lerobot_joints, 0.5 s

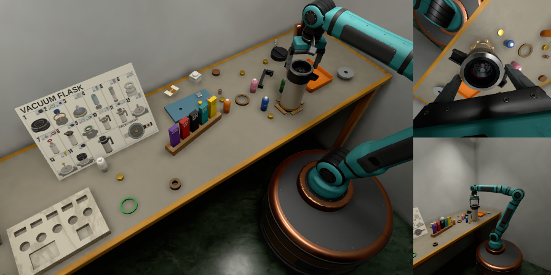R joints -14 -28 118 0 90 37, 366 74 227, 0 0 -100, 40 92 0, 99. Camera -294 839 1017, 53 -28 -80, -46 -89 1
{"j1.pos": -13.8, "j2.pos": -27.6, "j3.pos": 117.8, "j4.pos": -0.2, "j5.pos": 89.8, "j6.pos": 37.2, "grip.pos": 90}

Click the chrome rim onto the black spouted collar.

{"j1.pos": -13.8, "j2.pos": -27.5, "j3.pos": 116.7, "j4.pos": -0.2, "j5.pos": 90.8, "j6.pos": 37.2, "grip.pos": 90}
